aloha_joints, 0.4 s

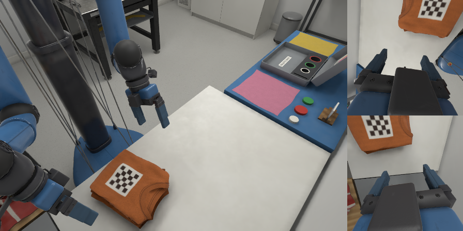R joints 14 23 103 20 -108 -112, 597 -270 221, 35 24 -91, 88 24 40, 94. L joints -26 13 118 -8 -106 -55, 518 35 221, 44 -6 -90, -88 -24 -41, 94. Torso joints 723. Base. Camera 872 -223 738, -47 47 -75, 71 70 0
[-0.455, 0.221, 2.066, -0.143, -1.849, -0.956, 1.00, 0.242, 0.394, 1.805, 0.341, -1.882, -1.953, 1.00, 0.723, 0.000, 0.000, 0.000]

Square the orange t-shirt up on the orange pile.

done
